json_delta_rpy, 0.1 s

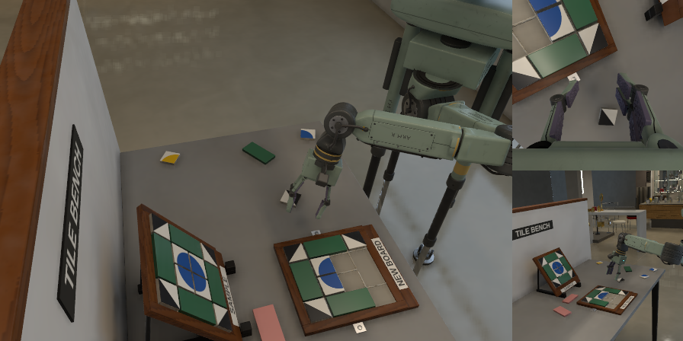R 684 -115 88, 33 -8 -94, 40 -89 22, 63. Base. Camera 1327 211 885, -58 -44 -69, -60 80 0

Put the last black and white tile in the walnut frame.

{"arm": {"position": {"x": -12.8, "y": -15.6, "z": -1.3}, "rotation": {"roll": 1.1, "pitch": 3.7, "yaw": -0.9}}}
